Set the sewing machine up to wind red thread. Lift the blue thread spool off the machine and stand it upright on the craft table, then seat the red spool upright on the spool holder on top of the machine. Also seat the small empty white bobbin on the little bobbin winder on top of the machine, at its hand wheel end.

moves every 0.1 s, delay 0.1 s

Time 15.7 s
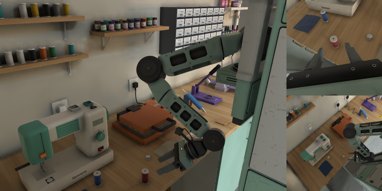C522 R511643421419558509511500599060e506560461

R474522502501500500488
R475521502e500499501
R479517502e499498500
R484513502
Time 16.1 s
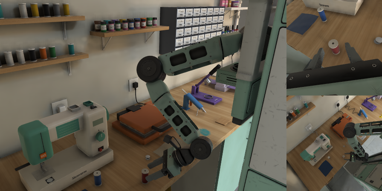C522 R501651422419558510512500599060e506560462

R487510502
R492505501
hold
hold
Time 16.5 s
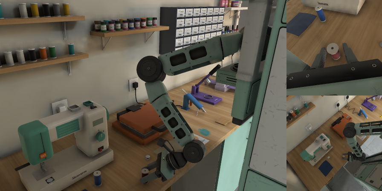C522 R496655423419558510512500599048e506560463

hold
hold
hold
R501500499500500500474
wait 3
R500499500
hold
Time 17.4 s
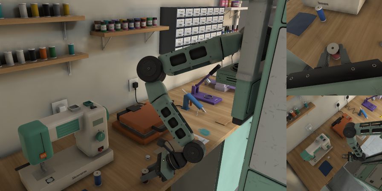C522 R496655423419558510512500599027e506560463

R500495500
R501487499500500500493
R499477500500500500504
R495468501500501500500e494474507
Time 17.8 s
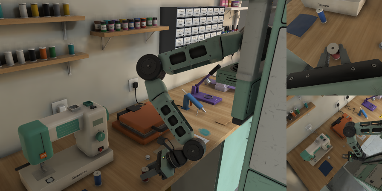C522 R496652423419558509511500599026e506558464

R488462504500502500500e493465509
R479458507500503500500e494457514
R472456509500504500500e497455517
R469454510500504500500e499450517
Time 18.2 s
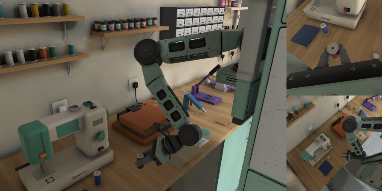C522 R490636425420559512515500599026e503545468

R469455510500504500500
R469455510500504501500
R469455510500504501500
R469455510500504500500
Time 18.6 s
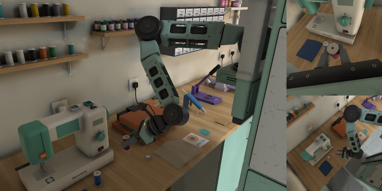C522 R477618429420558516520500598026e504525475

R469455510500504500500e511452512
R468456511500504500500
R467457512500504501500
R466459513500503500500
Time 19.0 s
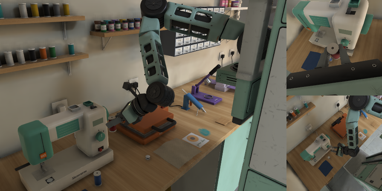C522 R464600434422559521526500597026e508506480

R464461514500503500500
R462464516500504500500
R460470518500505501500
R456476521500505501500
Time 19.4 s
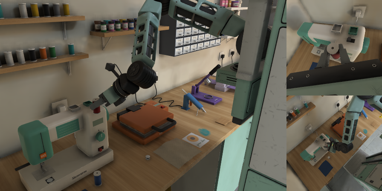C522 R449585440423559525531500595026e514493484

R456483523500505500500
R457489523500505500500
R464497520
R475508514500502501500
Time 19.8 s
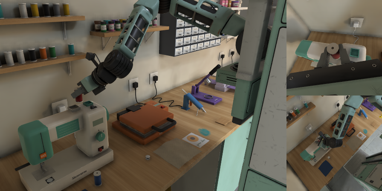C522 R431579450425559530538500593026e516491485

R486515508
R494517502
R499512500
hold
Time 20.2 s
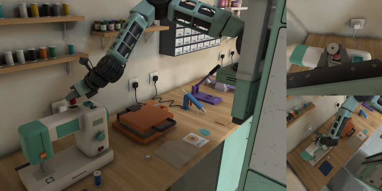C522 R425585453425558531539500592026e513497485

hold
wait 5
R502500499
R502502498501501499500
R502504498
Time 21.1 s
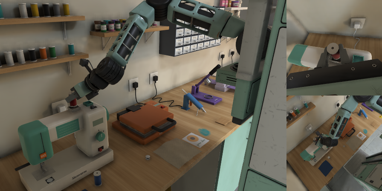C522 R425585453425558531539501592026e513498485

R501505498
R501505499
R500505499
R500505499
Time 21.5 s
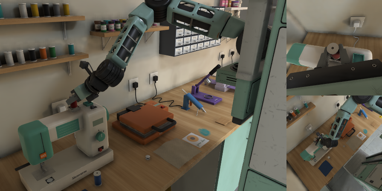C522 R425588453426558532540499592026e512500484

R501505499
R501505499
R501505499
R501499499
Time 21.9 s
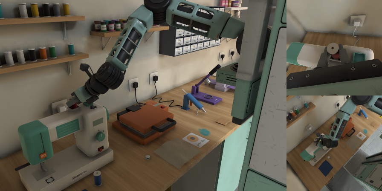C522 R425590453425558532540499592026e511501484

hold
hold
hold
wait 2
R500499499500500500526
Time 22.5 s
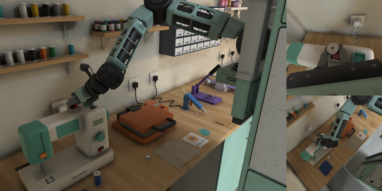C522 R425590453426558532540499592026e511501484

hold
hold
hold
R503498498
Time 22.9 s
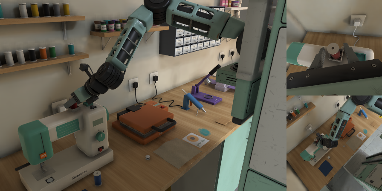C522 R425590453426559532540499592052e511501484

R508493496
R514487494
R523481490
R532481488
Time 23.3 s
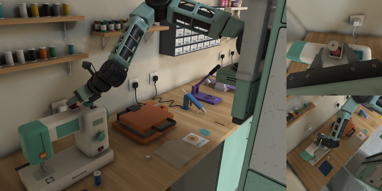C522 R429587451426558532539499592052e512499484

R541491488
R546504489500501500500
R549515490
R549522492500501500500
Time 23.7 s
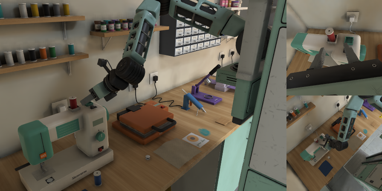C522 R446585446426558533540500592052e515493485

R548528495500501500500
R546530497500502500500
R544533500
R543535502500502499500
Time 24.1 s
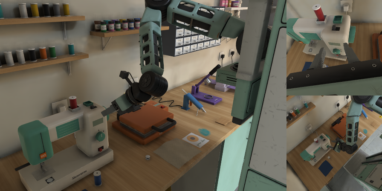C522 R465596445426558534541500591052e512500485

R542538503
R540538503
R539539505500501500500
R538539506e494545495
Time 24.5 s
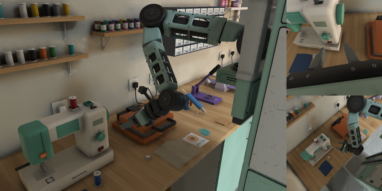C522 R481612446427559535543500590052e508515484

R538540507500501500500
R537540507500501500500
R537540507e501548495
R536539506500502499497e504548493
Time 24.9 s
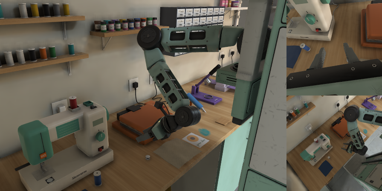C522 R497628449427559535544500590052e506534483

R533535506500502499497e508545500
R529531505e515546511
R522524504e519540518
R515515502e517529517
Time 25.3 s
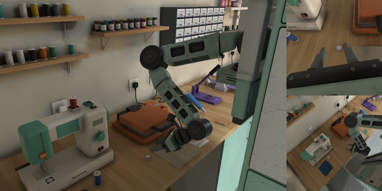C522 R509642452429560537546500589049e510553483

R507506501e510514511
R503502500e504506504
hold
hold
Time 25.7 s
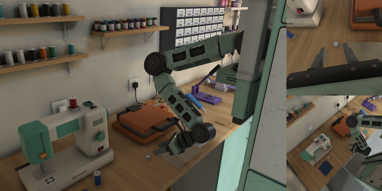C522 R512645452429560537546500589049e514561488

hold
hold
hold
R499500500
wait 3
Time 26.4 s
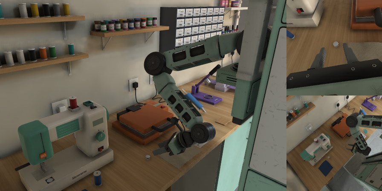C522 R512645452429560537546500589049e514561488

R495505502500500500497
R490511505500500500490
R484517509e509505513
R481520510500501501489e512509516
R483519509
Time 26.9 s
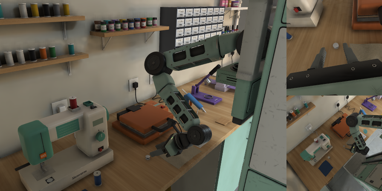C522 R508649454429560537546500589047e515561490

R487515506500500500500
R491511505
R493508504
R496505502
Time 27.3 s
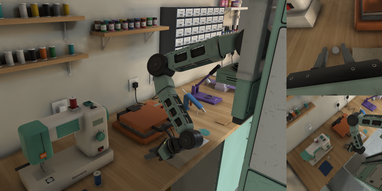C522 R502656458429559537546500589038e518563492

hold
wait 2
R500499499500500500478
hold
hold
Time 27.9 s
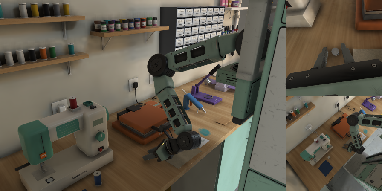C522 R501658458429559537546500589038e518564493

hold
hold
R501499500500500500494
R501495500
R500486499
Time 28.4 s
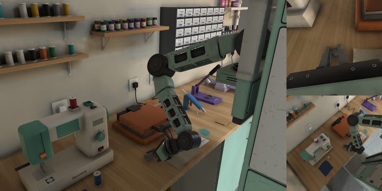C522 R501658458429559537546500589020e518564493

R497475499
R492466500e493472507
R486458501e492463508
R480452501e493456509
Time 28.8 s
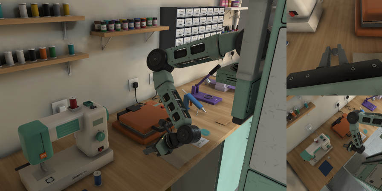C522 R499649459429560537546500589019e517557495

R477450502e496453510
R476450502e498451509
R476450501e500450508
R476449501
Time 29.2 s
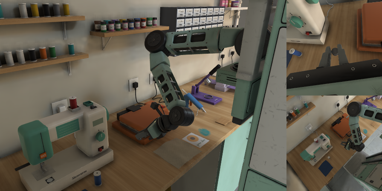C522 R490629459429560537546500589019e515538499

R475449502
R475451502
R473451502
R471453501e511452500
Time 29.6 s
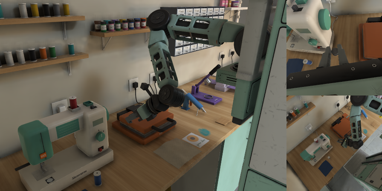C522 R480609461429559537546500589019e517517502

R467454502
R463458502
R459465503
R453472504
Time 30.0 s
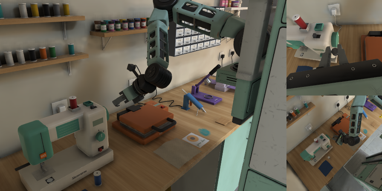C522 R467591461429560537546500589019e522499502

R450480504
R451487503500499501500
R458497502
R470508502
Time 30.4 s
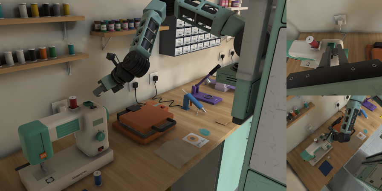C522 R447582463429559537546500589019e522494500

R482515501
R492517500500500500500
R499513498
R501507499
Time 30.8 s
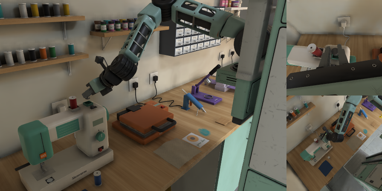C522 R438586464428559537546500589019e519500498

hold
hold
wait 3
R501498499
hold
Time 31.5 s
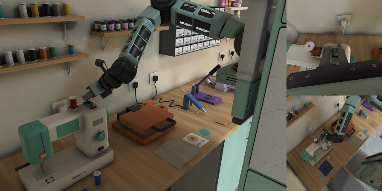C522 R438588464428559537546500589019e518502498

hold
R501499499
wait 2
R501500499
R501502498
R500504498
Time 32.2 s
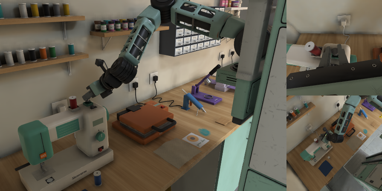C522 R438588464428559537546500589019e518501498

R500504499
R501504500
R501504499
R501504499
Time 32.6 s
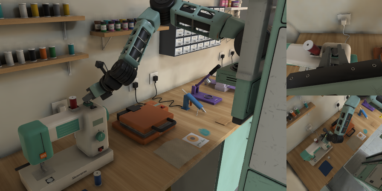C522 R438590464428559537546500589019e518503498

R501504499
R501504499
R501504499
R501499499
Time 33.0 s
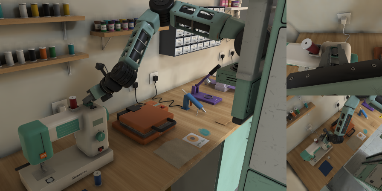C522 R438592464428559537546501589019e517504498

hold
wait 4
R500499499500500500514
hold
hold
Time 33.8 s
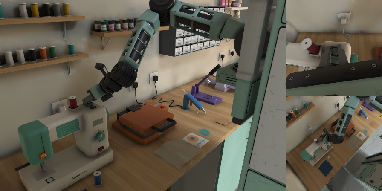C522 R438592464428559537546500589019e517504498

hold
R502497499
R504490498
R508483496501500500518
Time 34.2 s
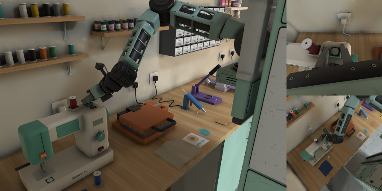C522 R438592464428559537546500589033e517504498

R517477491
R526474486500500500528
R534471482
R539468479500500500523
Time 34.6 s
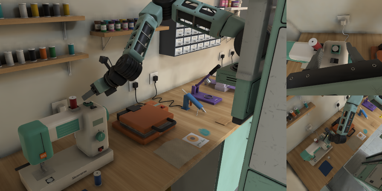C522 R444583461428559537546500589079e520497498

R539469479
R535472482500500500508
R526479487
R516486491
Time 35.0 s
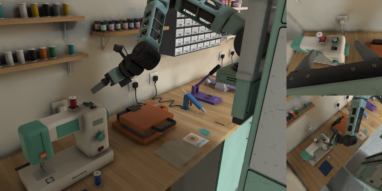C522 R459571453428559536545500589110e524486496

R508493494
hold
hold
hold
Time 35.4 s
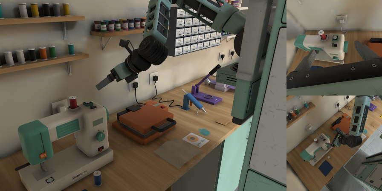C522 R463568451428559536545500589110e526482494

hold
hold
R500500499
hold
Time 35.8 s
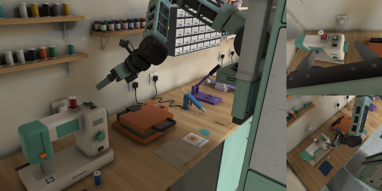C522 R463568451428559537546500589110e526482494

hold
hold
hold
hold
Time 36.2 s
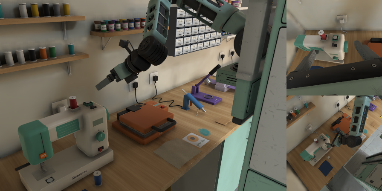C522 R463568451428559536546500589110e525483494

done
